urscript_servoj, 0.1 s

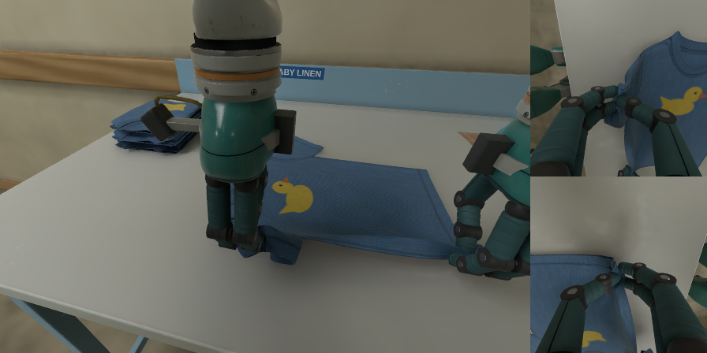R joints 73 53 -75 109 76 -80 -109, 407 -150 838, 0 0 -100, -100 -1 0, 0, tips 0 -5 142, 12 7 144, -12 8 144. L joints 91 47 -92 116 -98 70 89, 362 84 859, 0 0 -100, 100 1 0, 0, tips 0 5 142, 12 -8 144, -12 -6 144. Torso joints 483. Base. Head 14 35. Camera 193 22 1055, 79 20 -58, 25 -97 0
servoj([1.2719, 0.9223, -1.3065, 1.9037, 1.3351, -1.4026, -1.8994]) # right
rq_move(255) # right
set_thumb([0.000, -0.005, 0.142]) # right
set_index([0.012, 0.007, 0.144]) # right
set_middle([-0.012, 0.008, 0.144]) # right
servoj([1.5841, 0.8158, -1.6088, 2.0207, -1.7043, 1.2286, 1.5592]) # left
rq_move(255) # left
set_thumb([0.000, 0.005, 0.142]) # left
set_index([0.012, -0.008, 0.144]) # left
set_middle([-0.012, -0.006, 0.144]) # left
set_torso([0.483])
set_base([0.000, 0.000, 0.0000])
set_head([0.2510, 0.6187])

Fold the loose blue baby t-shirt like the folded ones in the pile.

servoj([1.2916, 0.9393, -1.2893, 1.9335, 1.3623, -1.4271, -1.8860]) # right
rq_move(254) # right
set_thumb([0.000, 0.018, 0.126]) # right
set_index([0.012, -0.014, 0.133]) # right
set_middle([-0.012, -0.012, 0.134]) # right
servoj([1.6187, 0.8379, -1.5787, 2.0410, -1.6534, 1.2588, 1.5523]) # left
set_thumb([0.000, -0.019, 0.125]) # left
set_index([0.012, 0.014, 0.133]) # left
set_middle([-0.012, 0.013, 0.133]) # left
